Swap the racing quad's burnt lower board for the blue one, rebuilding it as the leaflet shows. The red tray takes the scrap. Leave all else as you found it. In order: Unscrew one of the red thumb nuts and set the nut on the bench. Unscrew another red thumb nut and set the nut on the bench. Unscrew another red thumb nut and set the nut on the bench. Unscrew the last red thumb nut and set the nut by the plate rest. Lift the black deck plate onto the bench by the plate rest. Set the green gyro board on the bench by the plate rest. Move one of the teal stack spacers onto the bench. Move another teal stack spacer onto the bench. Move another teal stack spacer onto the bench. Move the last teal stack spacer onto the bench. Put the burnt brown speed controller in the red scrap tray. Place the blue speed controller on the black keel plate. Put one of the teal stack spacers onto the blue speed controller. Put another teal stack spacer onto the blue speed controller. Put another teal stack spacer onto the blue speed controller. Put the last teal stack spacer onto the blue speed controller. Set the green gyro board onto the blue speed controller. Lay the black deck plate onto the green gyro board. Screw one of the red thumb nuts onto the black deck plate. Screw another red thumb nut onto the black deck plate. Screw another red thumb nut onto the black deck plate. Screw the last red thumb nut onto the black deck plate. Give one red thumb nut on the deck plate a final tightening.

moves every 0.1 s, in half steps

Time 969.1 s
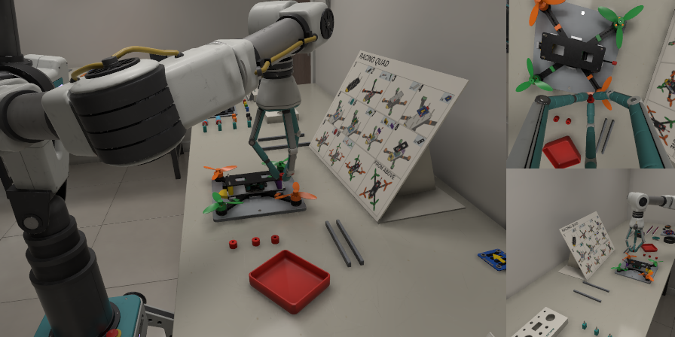C525 R512589422500600500596500473010t500489699i510505700m490506700e467528348

R506508424502638500500t500508497i489494495m510493496e462508447
R506508424502638500500t500509497i488493495m511493496e464508451
R506508424500638500500e465506455
R506508424500638500500m512493495e464508457
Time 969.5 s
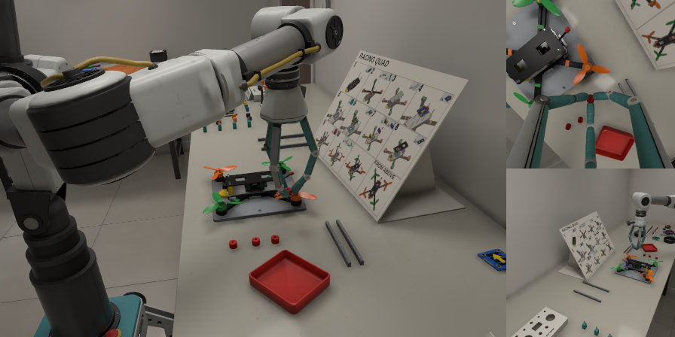C525 R513591409500600501546500411010t500489699i509505699m490506700e460529339

R506514426500638500500e464508459
R505522429500638500500e465514462
R504538444500638500500e472516469
R502552462500636500500e477522474
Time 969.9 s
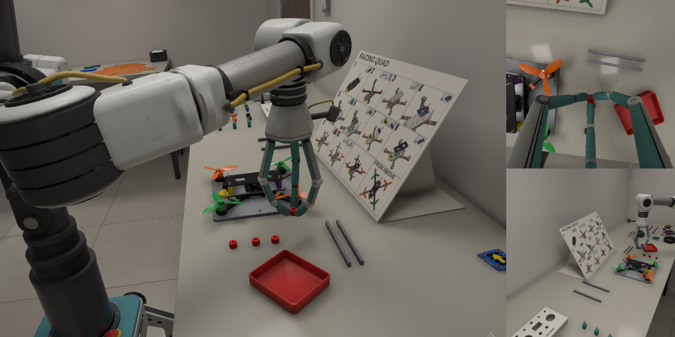C525 R514596397501600500467501406010t500489699i510505699m490506700e454531332

R500560480500616500500e487522485
R500558492502590500500
R498544500500552500500
R497530503500526500500t500507497i491494496m510494496
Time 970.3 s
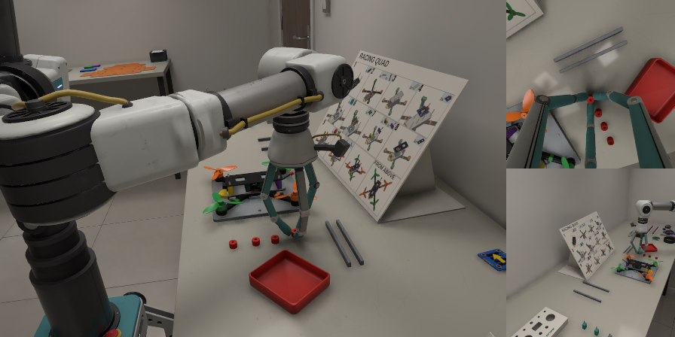C525 R515605395500600501426501433010t500489699i510505699m490506700e453534331

R497514503t500506498i492495497m508495497
hold
R498500502
hold
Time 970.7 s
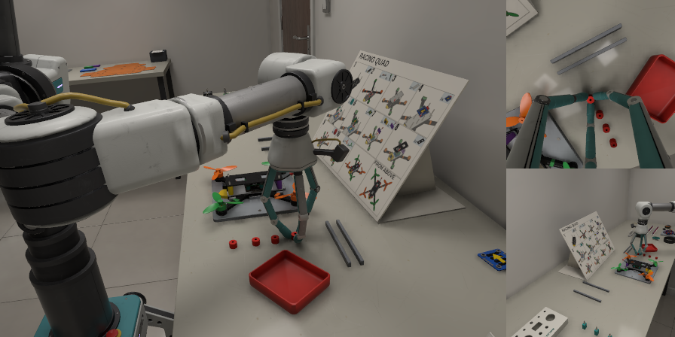C525 R515607395500600500425501434010t500489699i510505699m490506700e453535331

hold
Rt500503499i496497499m504498499
Rt500501500i500500501m500500501
Rt500499500i501501500m499500500
Rt500498500m498501500
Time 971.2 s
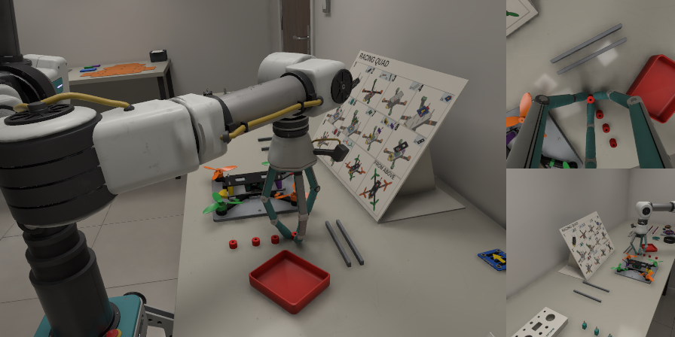C525 R515607395500600500425501434012t500487699i511506700m489506700e453535331

Ri502501499
Rt500497500i502501500m497502500
Rt500497500i503502500m495503500
Rt500498500m495503500
